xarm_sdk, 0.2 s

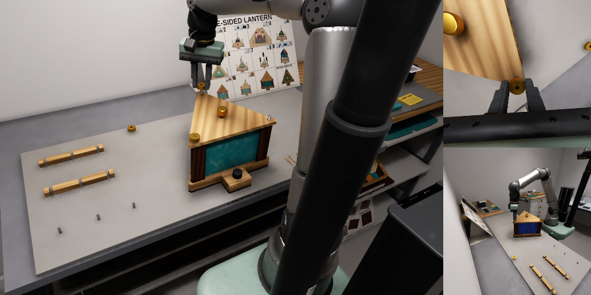R 537 -7 207, 0 0 -100, 64 77 0, 25. Base. Camera -210 366 660, 66 -40 -63, -48 -88 6
arm.set_servo_cartesian([536.9, -7.2, 206.6, -179.8, 0.0, 140.0])
arm.set_gripper_position(191)
base.move(0.0, 0.0, 0.0)

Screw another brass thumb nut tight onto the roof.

arm.set_servo_cartesian([535.8, -6.9, 203.4, -179.8, 0.0, 140.0])
arm.set_gripper_position(115)
base.move(0.0, 0.1, 0.0)
